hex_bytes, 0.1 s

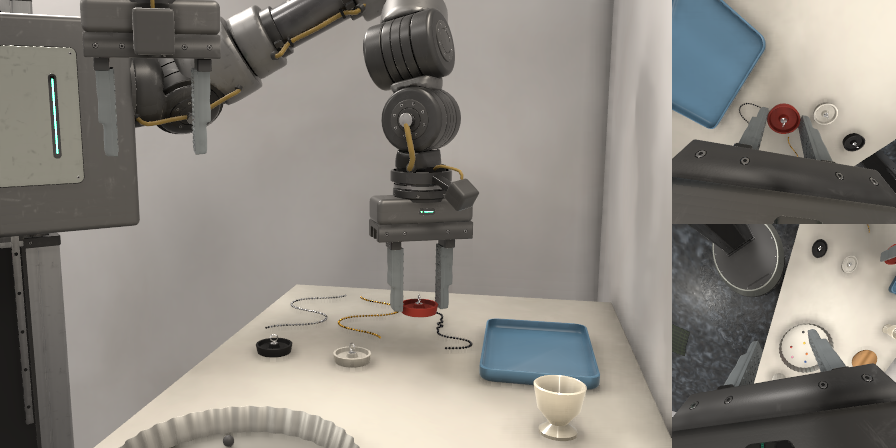R -160 31 640, -4 99 12, 96 0 28, 65. L 96 226 812, 0 100 0, -98 0 -18, 44. Camera 298, 0 17 99, 100 1 0

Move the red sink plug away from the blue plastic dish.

80A8268317FA83B8436858CD8B9813800800800A2E
